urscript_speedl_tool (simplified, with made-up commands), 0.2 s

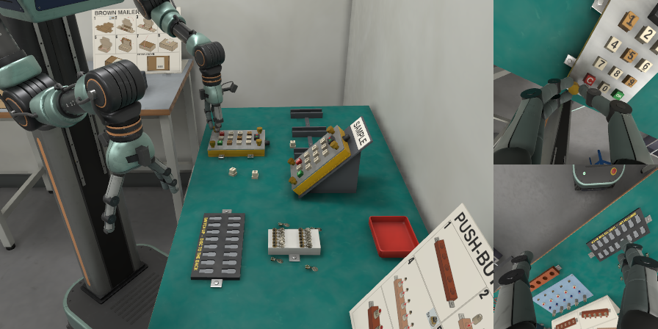R -219 477 628, 0 100 0, 61 0 80, 126, tips 0 -75 146, 12 74 147, -12 74 147. L -127 624 1226, 0 100 0, 40 0 -92, 8, tips 0 13 146, 12 -12 147, -12 -12 147. Base. Camera 679, -2 54 84, 100 4 0

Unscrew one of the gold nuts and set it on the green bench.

right: speedl(in_tool([0.000, 0.000, 0.000, 0.00, 0.00, 0.00]), a=5)
right: rq_move(0)
right: set_thumb([0.000, 0.000, 0.000])
right: set_index([0.000, 0.000, 0.000])
right: set_middle([0.000, 0.000, 0.000])
left: speedl(in_tool([-0.002, -0.002, -0.005, 0.00, 0.01, 1.43]), a=5)
left: rq_move(236)
left: set_thumb([0.000, 0.031, 0.008])
left: set_index([0.000, -0.021, 0.006])
left: set_middle([0.000, -0.028, 0.008])
set_base([0.000, 0.000, 0.00])
